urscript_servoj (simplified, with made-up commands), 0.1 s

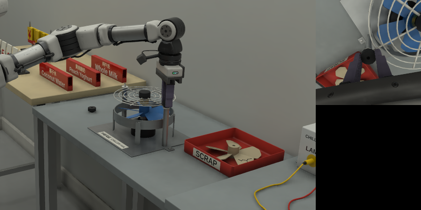R joints 7 104 81 76 79 102 134, 643 -425 151, 0 0 -100, 63 78 0, 27. Torso joints 543. Camera -665 -1216 667, 80 50 -33, 55 -84 5
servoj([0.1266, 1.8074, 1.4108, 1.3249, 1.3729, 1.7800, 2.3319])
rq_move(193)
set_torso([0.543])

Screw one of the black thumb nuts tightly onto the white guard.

servoj([0.1297, 1.7896, 1.3904, 1.3264, 1.3952, 1.7965, 2.7904])
rq_move(214)
